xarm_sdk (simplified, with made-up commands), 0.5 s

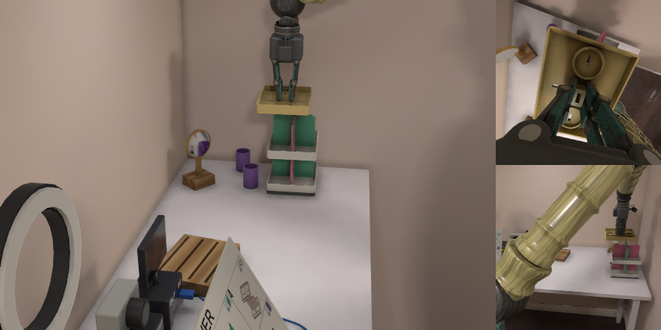R 766 -470 275, 0 0 -100, -97 -23 0, 18. Base. Camera 281 1058 765, 33 -86 -40, -93 -36 0
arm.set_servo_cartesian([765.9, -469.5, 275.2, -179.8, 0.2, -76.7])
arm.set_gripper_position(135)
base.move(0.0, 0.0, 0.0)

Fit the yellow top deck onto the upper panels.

arm.set_servo_cartesian([755.3, -518.7, 251.0, -180.0, -0.1, -76.7])
arm.set_gripper_position(0)
